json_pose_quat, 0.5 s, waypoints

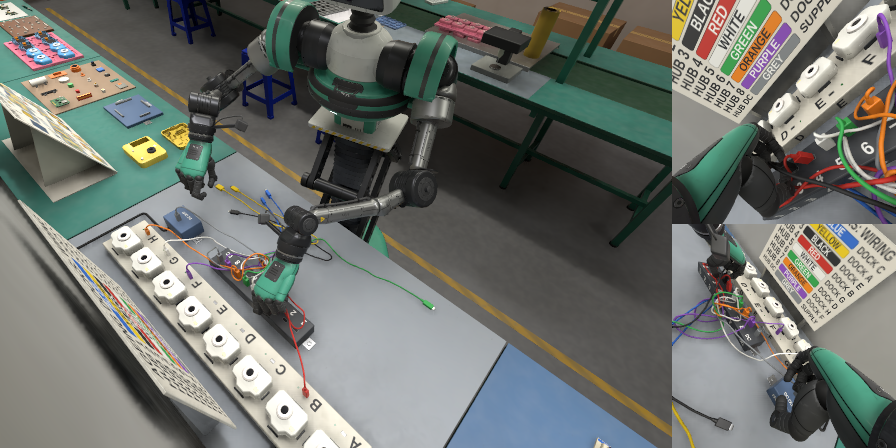R 475 -217 124, -1 1 -100, 98 21 -1, 11, tips 18 28 106, 18 65 108, 7 44 74, -10 40 66, -21 39 60. L 651 96 50, 12 18 -98, -97 21 -8, 0, tips 18 -34 107, 19 -53 109, 6 -45 63, -10 -43 56, -22 -42 50. Base. Camera 971 359 796, -62 -25 -74, -44 90 6
{"right": {"position": [0.475, -0.217, 0.124], "rotation": [0.006, -0.630, -0.776, -0.001], "gripper": 0.011, "thumb": [0.018, 0.028, 0.106], "index": [0.018, 0.065, 0.108], "middle": [0.007, 0.044, 0.074], "ring": [-0.010, 0.040, 0.066], "little": [-0.021, 0.039, 0.060]}, "left": {"position": [0.651, 0.096, 0.050], "rotation": [0.104, -0.626, 0.772, 0.031], "gripper": 0.000, "thumb": [0.018, -0.034, 0.107], "index": [0.019, -0.053, 0.109], "middle": [0.006, -0.045, 0.063], "ring": [-0.010, -0.043, 0.056], "little": [-0.022, -0.042, 0.050]}, "base": [0.000, 0.000, 0.000]}

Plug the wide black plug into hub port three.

{"right": {"position": [0.475, -0.217, 0.123], "middle": [0.006, 0.044, 0.074]}, "left": {"position": [0.651, 0.096, 0.033], "rotation": [0.099, -0.620, 0.778, 0.018], "thumb": [0.021, -0.057, 0.092], "index": [0.024, -0.031, 0.092], "middle": [0.007, -0.045, 0.063], "little": [-0.021, -0.042, 0.051]}}
